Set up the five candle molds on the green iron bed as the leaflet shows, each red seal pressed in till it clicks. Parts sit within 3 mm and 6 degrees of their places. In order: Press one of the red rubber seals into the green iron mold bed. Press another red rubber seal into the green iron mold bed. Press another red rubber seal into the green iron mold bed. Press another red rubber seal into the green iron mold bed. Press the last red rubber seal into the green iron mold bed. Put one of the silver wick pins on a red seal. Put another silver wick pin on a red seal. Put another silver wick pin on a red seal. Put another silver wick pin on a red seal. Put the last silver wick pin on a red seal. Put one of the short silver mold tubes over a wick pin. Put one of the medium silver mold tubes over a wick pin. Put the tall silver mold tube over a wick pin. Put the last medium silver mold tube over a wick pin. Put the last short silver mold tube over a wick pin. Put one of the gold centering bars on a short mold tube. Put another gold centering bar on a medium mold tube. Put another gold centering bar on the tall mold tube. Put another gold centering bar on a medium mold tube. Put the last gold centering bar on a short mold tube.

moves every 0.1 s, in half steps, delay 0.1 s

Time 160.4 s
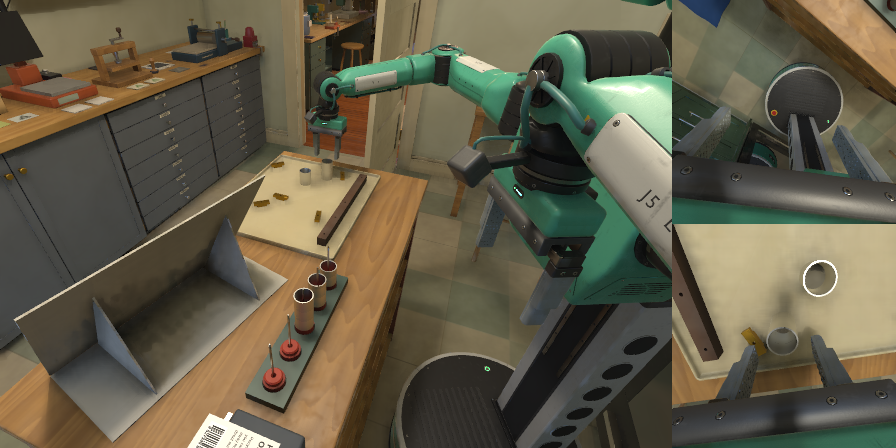C537 R499633518500600500407500536057e589567542 L552574325500600500493500600110e566543237

R505520497
R505540495
R505542497
R502532498
R502516498
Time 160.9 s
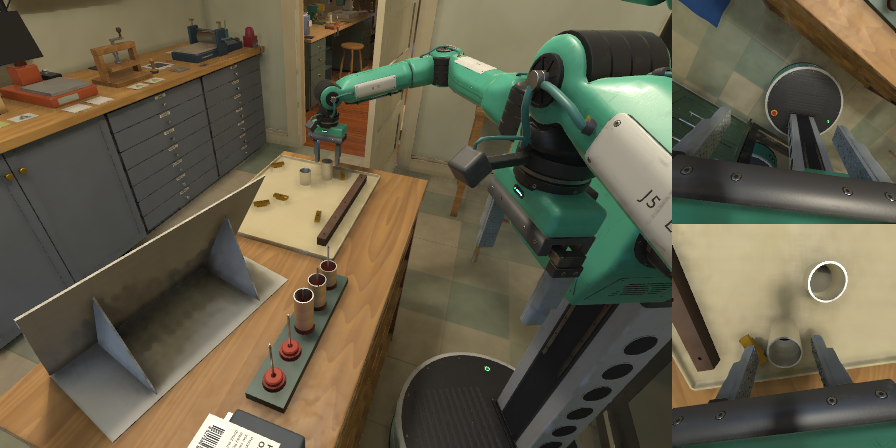C537 R499639517500600500407500536057e588568541 L552574325500600500493500600110e566543237

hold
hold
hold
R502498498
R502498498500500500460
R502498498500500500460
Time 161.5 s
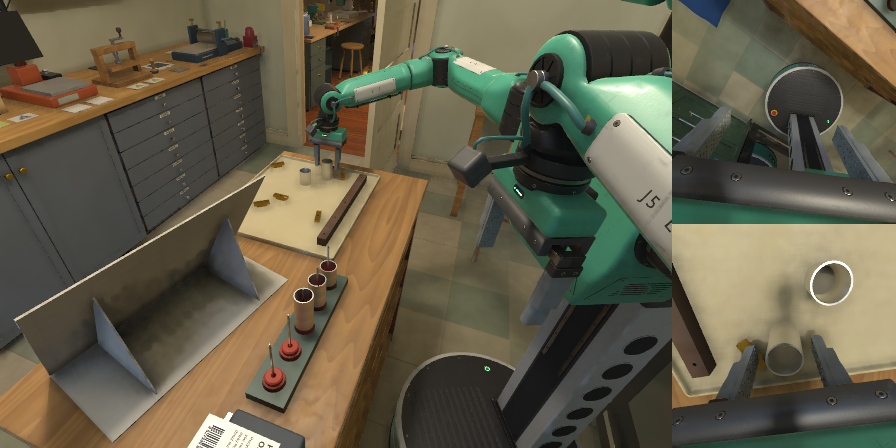C537 R499642517500600500407500536047e588568541 L552574325500600500493500600110e566543237

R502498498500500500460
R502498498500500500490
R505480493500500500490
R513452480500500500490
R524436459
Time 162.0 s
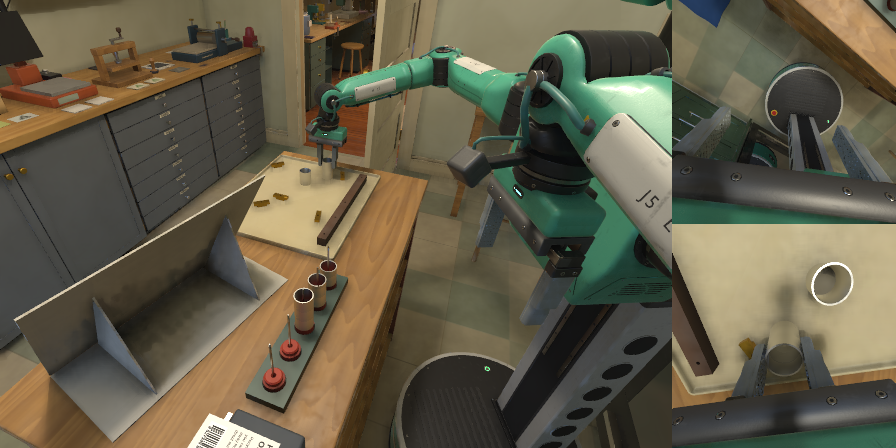C537 R500639516500600500407501536035e588568541 L552574325500600500493500600110e566543237

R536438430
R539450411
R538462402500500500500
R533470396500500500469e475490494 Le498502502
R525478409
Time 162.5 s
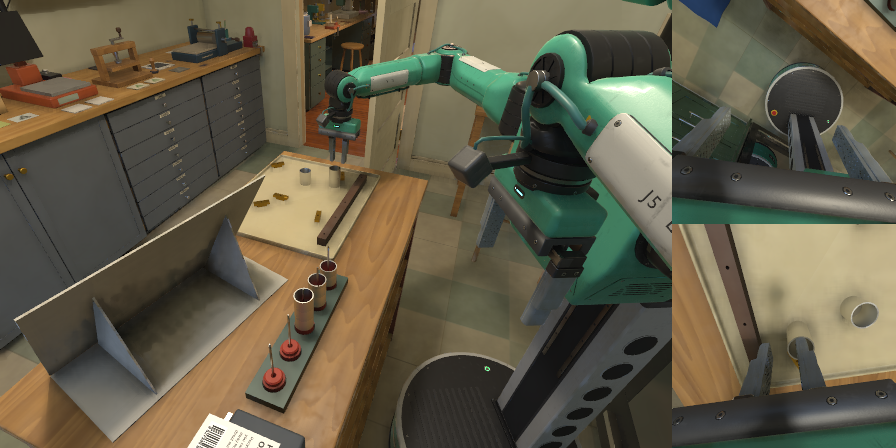C537 R509626493500600500407499536004e589566542 L552574325500600500493500600110e566544237

R511486449
hold
hold
R497506524500500500540
R489514547500500500540
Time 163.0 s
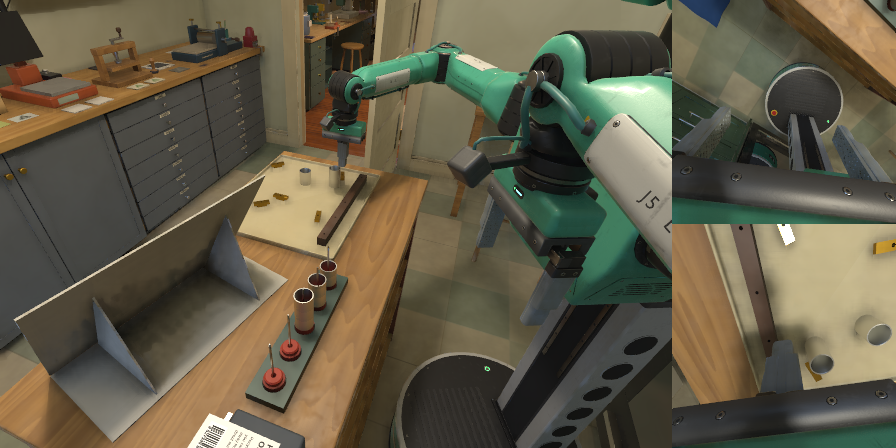C537 R510625489500600500407500536000e587566541 L552574325500600500493500600110e566544237

R485522566500500500540
R483526574500500500538
R487528567
R489526549
R495514523
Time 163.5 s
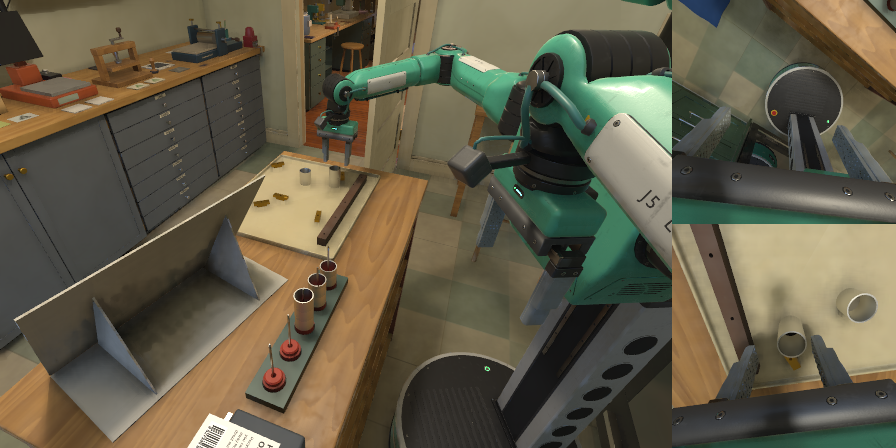C537 R506632505500600500407500536057e591567542 L552574325500600500493500600110e566544237

hold
hold
hold
R502498498
R502502498
R502520498
